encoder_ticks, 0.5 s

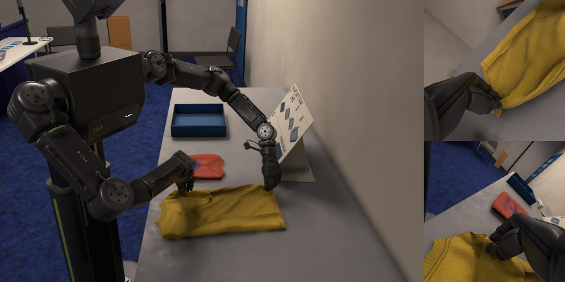R joints 45 -1 -95 90 68 -56 -40, 217 187 26, 0 0 -100, -60 80 0, 0, tips 12 28 104, 18 40 105, 3 42 107, -10 39 102, -23 40 92. L joints 28 70 -57 81 112 -37 -64, 455 399 25, 0 0 -100, -67 74 0, 0, tips 13 -35 105, 18 -44 106, 2 -40 105, -11 -39 102, -23 -40 92. Torso joints 797. Base. Camera 939 -651 808, -51 73 -46, 82 58 1
2563,2037,963,3072,2820,1405,1594,0,12,28,104,18,40,105,3,42,107,-10,39,102,-23,40,92,2364,2841,1402,2972,3327,1629,1317,0,13,-35,105,18,-44,106,2,-40,105,-11,-39,102,-23,-40,92,797,0,0,2048

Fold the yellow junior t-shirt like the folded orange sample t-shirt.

2631,2105,1021,3196,2873,1337,1630,0,18,67,82,14,18,92,4,27,98,-10,39,102,-23,40,92,2459,2869,1400,3078,3214,1572,1508,0,19,-72,80,15,-19,93,5,-31,99,-11,-39,102,-23,-40,92,797,0,0,2048
